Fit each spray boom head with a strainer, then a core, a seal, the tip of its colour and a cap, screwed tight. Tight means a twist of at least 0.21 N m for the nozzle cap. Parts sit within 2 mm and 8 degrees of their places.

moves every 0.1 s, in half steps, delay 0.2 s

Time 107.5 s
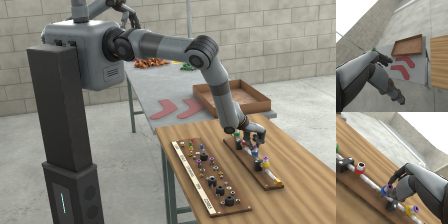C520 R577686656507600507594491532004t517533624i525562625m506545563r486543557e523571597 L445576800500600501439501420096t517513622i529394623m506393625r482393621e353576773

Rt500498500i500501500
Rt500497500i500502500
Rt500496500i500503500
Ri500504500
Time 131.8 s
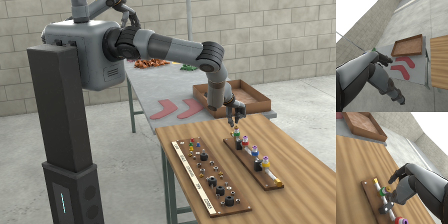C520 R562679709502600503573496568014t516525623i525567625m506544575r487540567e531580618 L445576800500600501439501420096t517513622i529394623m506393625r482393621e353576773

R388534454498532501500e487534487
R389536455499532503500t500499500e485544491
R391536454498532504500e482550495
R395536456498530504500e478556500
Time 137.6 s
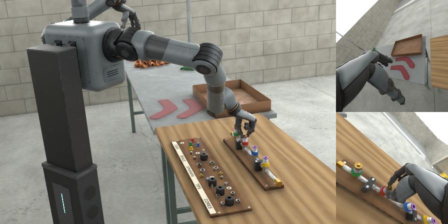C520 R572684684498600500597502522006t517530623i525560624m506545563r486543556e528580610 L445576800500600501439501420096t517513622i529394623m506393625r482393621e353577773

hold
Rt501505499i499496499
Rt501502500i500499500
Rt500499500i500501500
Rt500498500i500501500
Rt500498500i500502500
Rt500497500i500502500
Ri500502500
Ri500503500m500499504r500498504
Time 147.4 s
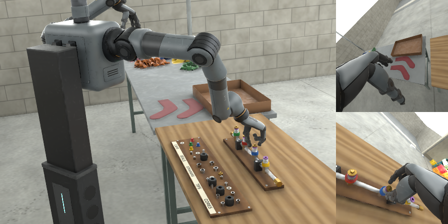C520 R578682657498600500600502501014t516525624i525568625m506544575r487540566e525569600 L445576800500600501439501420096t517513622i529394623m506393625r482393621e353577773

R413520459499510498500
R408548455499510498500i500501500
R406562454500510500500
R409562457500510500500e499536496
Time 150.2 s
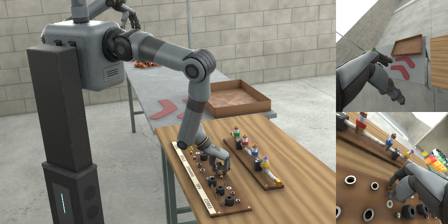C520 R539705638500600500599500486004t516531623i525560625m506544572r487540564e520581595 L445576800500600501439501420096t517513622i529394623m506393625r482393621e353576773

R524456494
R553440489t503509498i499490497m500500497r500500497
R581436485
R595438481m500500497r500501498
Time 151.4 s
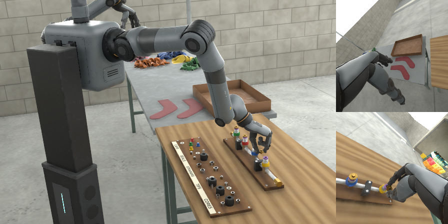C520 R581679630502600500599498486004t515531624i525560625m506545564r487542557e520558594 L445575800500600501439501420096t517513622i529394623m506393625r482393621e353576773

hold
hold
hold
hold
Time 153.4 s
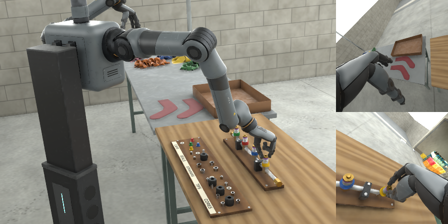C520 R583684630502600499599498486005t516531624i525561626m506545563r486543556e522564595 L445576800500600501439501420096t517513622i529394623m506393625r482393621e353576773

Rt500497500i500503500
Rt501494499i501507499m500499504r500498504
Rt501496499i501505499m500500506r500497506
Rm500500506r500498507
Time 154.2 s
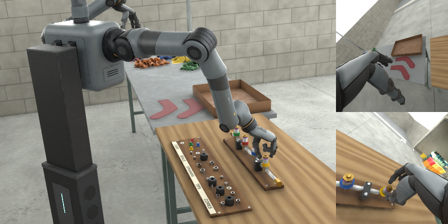C520 R583685630502600499599498486015t517524623i525568625m506544570r487540563e522564595 L445576800500600501439501420096t517513622i529394623m506393625r482393621e353576773

R500456500
R500444500
R497452499
R500468500
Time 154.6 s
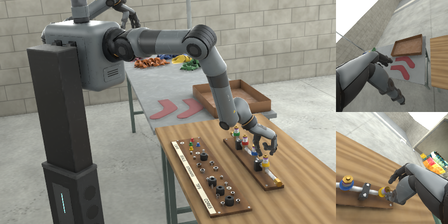C520 R583680630502600499599498486014t517525623i525568625m506543575r487540566e521560594 L445576800500600501439501420096t517513622i529394623m506393625r482393621e353576773

hold
R500498500
R500500500
hold
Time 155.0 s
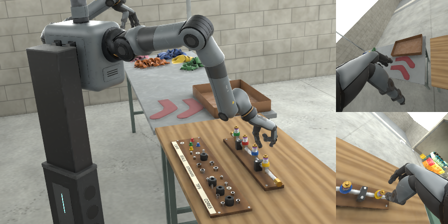C520 R583673630502600499599498486014t517525623i525568625m506543575r487540566e520554594 L445576800500600501439501420096t517513622i529394623m506393625r482393621e353576773

Rt500499501i500502501
Rt500491502i501511502
Rt499478502i502524502
Rt500469499i503531499
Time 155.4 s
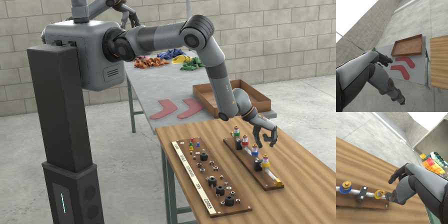C520 R583673630502600499599498486014t517525623i525568625m506543575r487540566e520554594 L445576800500600501439501420096t517513622i529394623m506393625r482393621e353576773

Rt500470497i502526497
hold
Ri501506498
hold
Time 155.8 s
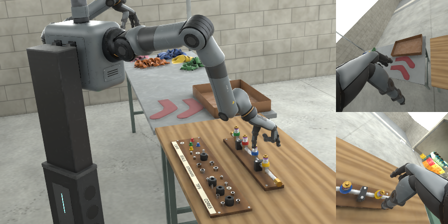C520 R583673630502600499599498486058t516496624i528599626m506543575r487540566e520554594 L445576800500600501439501420096t517513622i529394623m506393625r482393621e353576773

hold
hold
hold
R496502498t500504501i500501500
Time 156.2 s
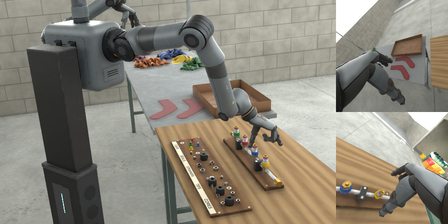C520 R583673630502600499599498486069t517487622i529603625m506543575r487540566e520554594 L445576800500600501439501420096t517513622i529394623m506393625r482393621e353576773

R478506488500498500500t500506502i500499500
R455512479t500511503i500495502m500500498r500500499
R438530471501496502500t500506501i500498501m500501500r500500501
R430548467501494502500t500508500i499494500
R427558464501494502500t500508497i499490499m500500501r500500501
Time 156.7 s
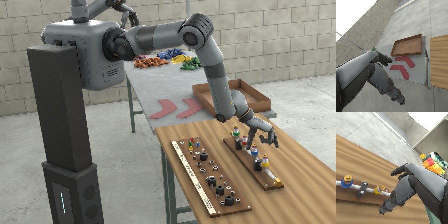C520 R578675627502600499599498487063t517493624i529601625m506543575r487540566e519553593 L445576800500600501439501420096t517513622i529394623m506393625r482393621e353576773

R427562464501496502500t500509494i499490499
R427562464501496502500t500510488i499491493
R428560466499494503500t500512486i499489487e502540496
R431558468t500511489i499489485
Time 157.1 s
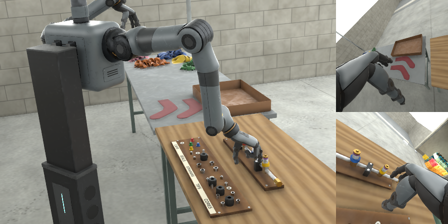C520 R562686620501600500600499491046t517504622i528591625m506544575r487540567e518557591 L445575800500600501439501420096t517513622i529394623m506393625r482393621e353576773

R442556473500496500500t500511494i499490490
R458548480t500509498i499490496
R478534488500498500500t500502499i500501500
R491518494t501505499i500498499m500500497r500500497
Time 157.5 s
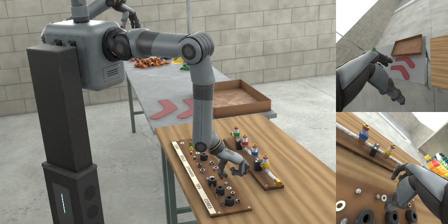C520 R547699613500600500600500495026t517518608i527577610m506544575r487540567e518567590 L445576800500600501439501420096t517513622i529394623m506393625r482393621e353576773

Rt500501500i499496500m500501500r500500499
Ri499494499m500500501
Rt500497500i500499500r500500501
Rt500502500i500498499m500500499r500500499
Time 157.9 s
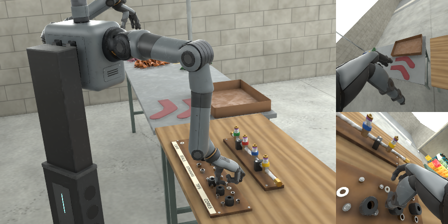C520 R544704611501600500600499496018t517524607i526573609m506544573r487540565e518572589 L445575800500600501439501420096t517513622i529394623m506393625r482393621e353576773

Rt500499500i500499500m500500499r500500501
Rt500501499i500496499r500500499
Rt500501500i500500501m500500501r500500501
R500502500t500501500
R498512501501500502500
R498522501t500502500i500497500
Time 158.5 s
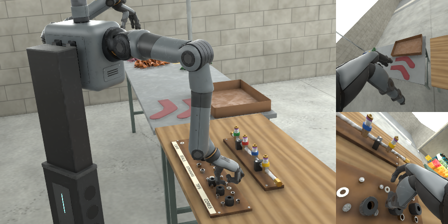C520 R544704611500600500600500495015t517523607i526567608m506544574r487540566e518571589 L445575800500600501439501420096t517513622i529394623m506393625r482393621e353576773

R498524501t500504500i500494499
R500520500t500504500
R500512500t500504500i500495500
Ri500495500
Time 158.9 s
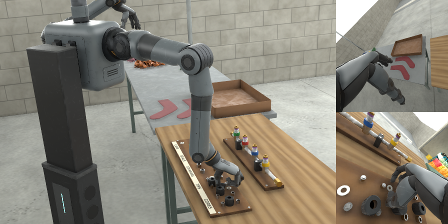C520 R544708611500600500600500495013t517525607i526566609m506544575r487540566e517575589 L445576800500600501439501420096t517513622i529394623m506393625r482393621e353576773

hold
Rt500502500i500495500
Rt500503500i500495500
Rt500498500i500499500
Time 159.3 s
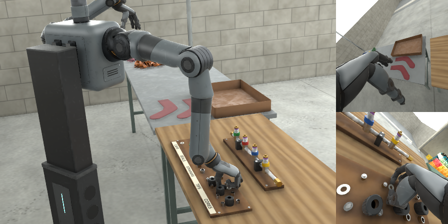C520 R544709611500600500600500495006t517529607i525560609m506544575r487540566e517577589 L445576800500600501439501420096t517513622i529394623m506393625r482393621e353576773

R500502500498500501500t500501499i500498498m500500499r500500499
Rt501503498i500497497m500500497r500500497
hold
R500496500i500496499m500500497r500500497
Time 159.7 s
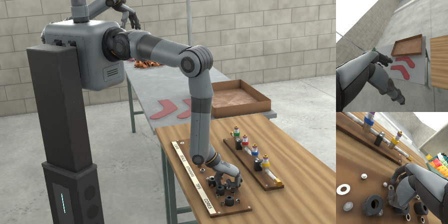C520 R544709611500600500600500496005t517529607i525558609m506544575r487540566e517576589 L445576800500600501439501420096t517513622i529394623m506393625r482393621e353576773

R509476503m500500497r500500497
R523454509m500500497
R549440523m500500497r500500497
R572434534
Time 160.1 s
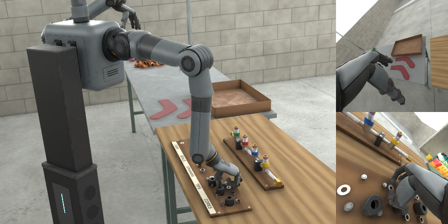C520 R545707612499600500600501495005t517530607i525558609m506544571r487540563e518574589 L445576800500600501439501420096t517513622i529394623m506393625r482393621e353576773

R586434540m500500497r500501498
R590438542501500497500
R590440542
R587442538m500500498r500501499
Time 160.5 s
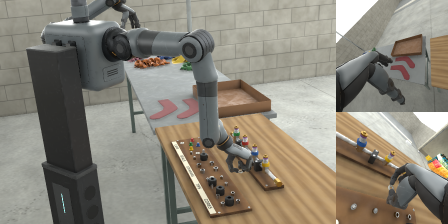C520 R559693618499600500600501496005t517530607i525558609m506544568r487541560e519563591 L445575800500600501439501420096t517513622i529394623m506393625r482393621e353576773

R577456533
R562476529
R539500520
R520514508
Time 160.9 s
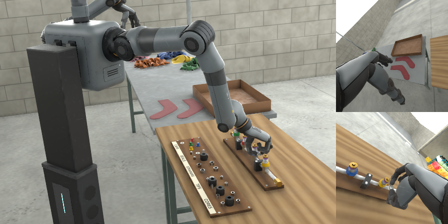C520 R578682627500600500600500496005t517530607i525558609m506544565r487542558e520558593 L445575800500600501439501420096t517513622i529394623m506393625r482393621e353576773

R508512502499500498500
hold
hold
hold
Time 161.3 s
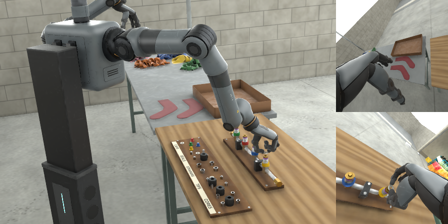C520 R584683630500600500600500496005t517530607i525558609m506544565r487542558e521562595 L445576800500600501439501420096t517513622i529394623m506393625r482393621e353576773

R498500501
hold
hold
hold
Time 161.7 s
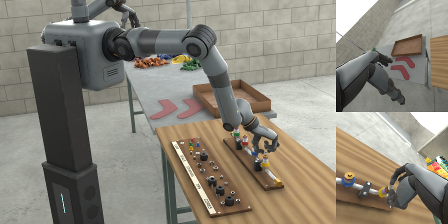C520 R584683630501600500600499496005t517530607i525558609m506544565r487542558e521562595 L445576800500600501439501420096t517513622i529394623m506393625r482393621e353576773

R499506498501500497500
R497512499501500494500
R500514500501500494500
R502510499
R502506499
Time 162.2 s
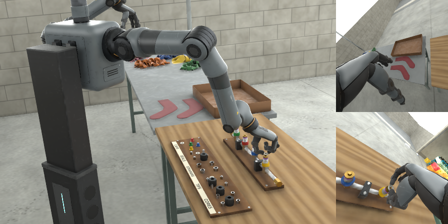C520 R584684630503600500600497496005t517530607i525558609m506544565r487542558e521563594 L445576800500600501439501420096t517513622i529394623m506393625r482393621e353576773

hold
hold
hold
Rt500501500i500498499
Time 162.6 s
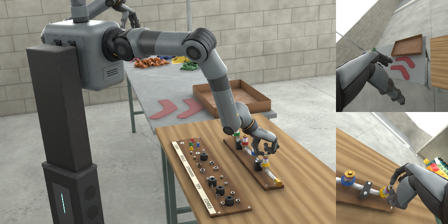C520 R584685630504600500600496496005t517530607i525558609m506544565r487542558e522565594 L445576800500600501439501420096t517513622i529394623m506393625r482393621e353576773

Rt500501500i500499500
Rt500499500i500501500
Rt500498500i500502500
Rt500497500i500503500
Rt500497500i500503500
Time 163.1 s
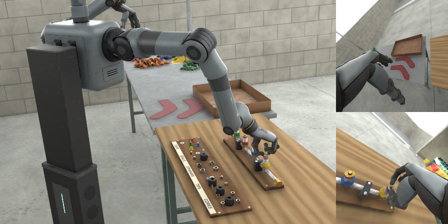C520 R584685630504600500600496496005t517529607i525559609m506544565r487542558e522565594 L445576800500600501439501420096t517513622i529394623m506393625r482393621e353576773

hold
Rt500501500i500503500m500500503r500499503
Rt500503500m500500506r500499505
Rm500499507r500498506
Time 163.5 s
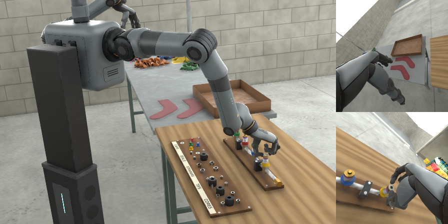C520 R584686629504600500600496496010t517526607i525562609m506544565r487542558e522565594 L445576800500600501439501420096t517513622i529394623m506393625r482393621e353576773

R498486501m500500506r500499505
R496466501m500500504
R475462502t500499501i500501500r500500502
R437478506499498503500m500500502
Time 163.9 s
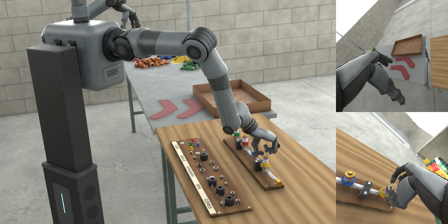C520 R584684630504600500600496496008t517529607i525564609m506543573r487540565e521564594 L445576800500600501439501420096t517513622i529394623m506393625r482393621e353576773

R407506508t500498500i500502500r500500501
R398534509499498503500
R398548509t500498500i500502500e503524498
R400552508499498503500e504534499
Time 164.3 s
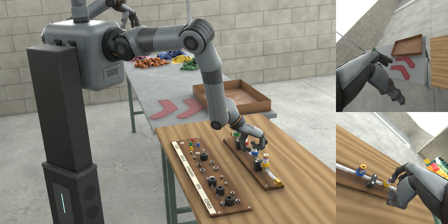C520 R569681631503600500600497497010t517528608i526565609m506544575r487540566e520557593 L445576800500600501439501420096t517513622i529394623m506393625r482393621e353576773

R401554510t500498500i500502500e504542499
R400554508501498504500
R408548510t500498500
R423544507501498502500i500501500
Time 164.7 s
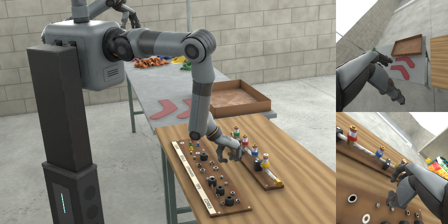C520 R546693633501600500600499498013t517526608i526567609m506544575r487540567e520565593 L445576800500600501439501420096t517513622i529394623m506393625r482393621e353576773

R446538505
R467532500
R484522501
R494510502
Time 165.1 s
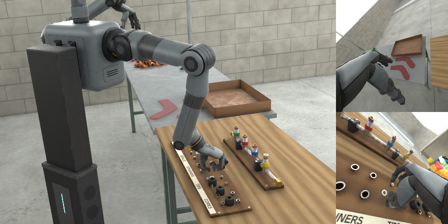C520 R531702634500600500600500499015t517524608i526568609m506544575r487540567e520576592 L445575800500600501439501420096t517513622i529394623m506393625r482393621e353576773

hold
hold
hold
hold
hold
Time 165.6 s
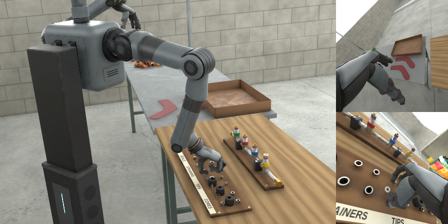C520 R530704634500600500600500499015t517524608i526568609m506544575r487540567e519579592 L445576800500600501439501420096t517513622i529394623m506393625r482393621e353576773

R502512499498500501500
R502524499t501503500i500497500
R500526500t500505500i499495500
R499520498i499495500
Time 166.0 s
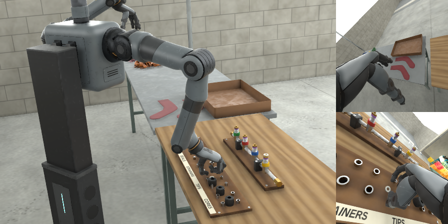C520 R530706634500600500600500499015t517524608i526568609m506544575r487540567e519580593 L445576800500600501439501420096t517513622i529394623m506393625r482393621e353576773

R499510498t500503500i500495500
R500502500i499495500
Rt500501500i499495500
R500502500t500502500i499495500
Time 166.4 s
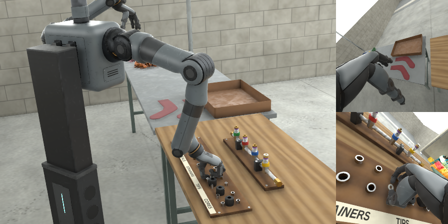C520 R530709634500600500600500499007t517529608i525562609m506544575r487540567e519584593 L445575800500600501439501420096t517513622i529394623m506393625r482393621e353576773

Rt500503500i500495500
Rt500499500i500499500
Rt501502499i500497498m500500498r500500499
Rt501503498i500497497m500500497r500500497
R500498500t501505499i500495498
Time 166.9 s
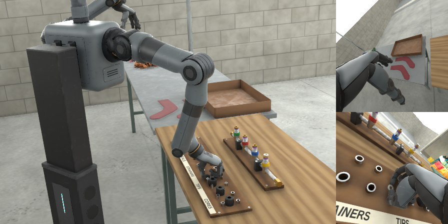C520 R530709634500600500600500499005t517530608i525558610m506544575r487540567e519584593 L445576800500600501439501420096t517513622i529394623m506393625r482393621e353576773

R507480503m500500497r500500497
R521458510m500500497r500500497
R546446523
R571444532t501505498m500500497r500500497
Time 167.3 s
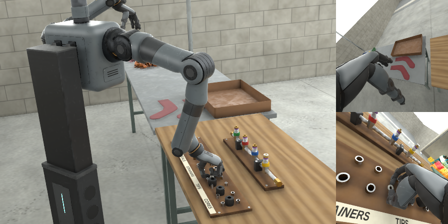C520 R531707634500600500600500499005t517529608i525558609m506544572r487540564e519582593 L445576800500600501439501420096t517513622i529394623m506393625r482393621e353577773

R586446540
R590448542m500500497r500501498
R590448542
R588448540
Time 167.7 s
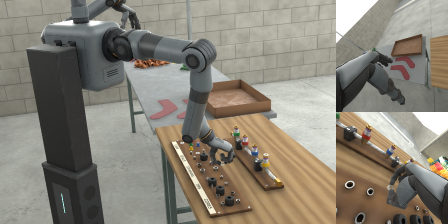C520 R545696641500600500600500499005t517529608i525558610m506544568r487540560e521572594 L445575800500600501439501420096t517513622i529394623m506393625r482393621e353576773

R587450538501500497500m500501498r500501499e510476520
R585456538
R575470534
R558488527
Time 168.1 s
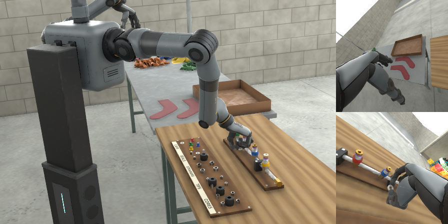C520 R564684650500600500600500499005t517529608i525558610m506544566r487541559e523565597 L445575800500600501439501420096t517513622i529394623m506393625r482393621e353576773

R537504516
R517516508
R506512501
hold
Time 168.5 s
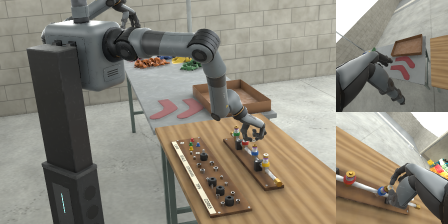C520 R578681656500600500600500499005t517529608i525558610m506545565r487542558e525567600 L445576800500600501439501420096t517513622i529394623m506393625r482393621e353576773

R497500499
hold
hold
hold
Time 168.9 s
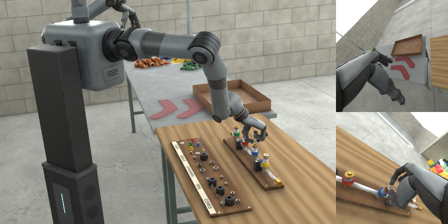C520 R578683656501600500600499499005t517529608i525558610m506545565r487542558e526569601 L445575800500600501439501420096t517513622i529394623m506393625r482393621e353576773

hold
hold
R499500498
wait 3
R502506499
R502510499
R500512500
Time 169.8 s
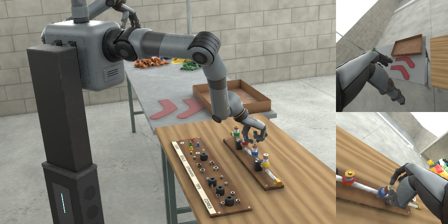C520 R578683656501600500600499499005t517529608i525558610m506545565r487542558e525569601 L445576800500600501439501420096t517513622i529394623m506393625r482393621e353576773

R500510500
hold
R500504500
hold
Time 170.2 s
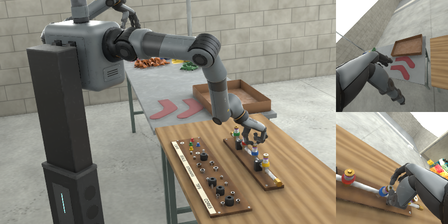C520 R578685656501600500600499499005t517529608i525558609m506545565r487542558e526570601 L445575800500600501439501420096t517513622i529394623m506393625r482393621e353576773

hold
Rt500502499i500498499
Rt500501500i500499500
Rt500499500i500501500
Rt500498500i500502500
Rt500497500i500503500
Rt500497500i500504500
Ri500504500m500500501r500500501
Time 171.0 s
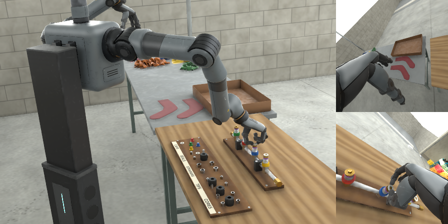C520 R578685656501600500600499499007t517528608i525558609m506545565r487542558e526571601 L445576800500600501439501420096t517513622i529394623m506393625r482393621e353576773

Rt500501500i500503500m500499505r500499504
Rt500503500m500500506r500499505
R500498500m500500506r500499505
R497488502500498500500m500500505r500499504
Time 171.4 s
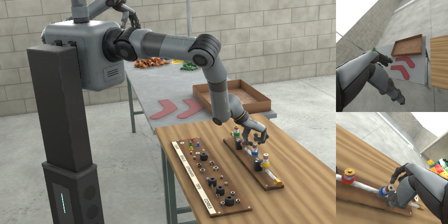C520 R578685656501600500600499499011t517526608i525563609m506544566r487542560e526571602 L445576800500600501439501420096t517513622i529394623m506393625r482393621e353576773

R492472505500496500500r500499503
R472474519500484500500i500501500m500500503
R440496539500468500500r500500501
R418518554498456501500t500499500i500502500m500500501
